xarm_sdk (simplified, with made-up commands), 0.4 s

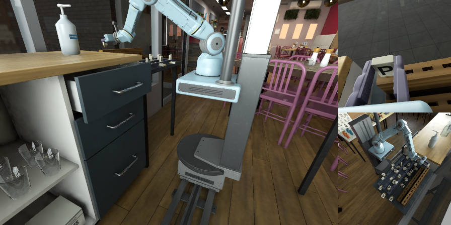R 780 53 963, 98 -2 -21, -2 -100 0, 31. Base. Camera -127 988 982, 37 -83 -42, -91 -42 3
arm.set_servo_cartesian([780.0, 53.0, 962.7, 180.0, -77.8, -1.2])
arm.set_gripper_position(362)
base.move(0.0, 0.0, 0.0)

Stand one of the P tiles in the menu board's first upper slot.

arm.set_servo_cartesian([792.1, 58.2, 955.1, 178.6, -78.2, 0.6])
arm.set_gripper_position(248)
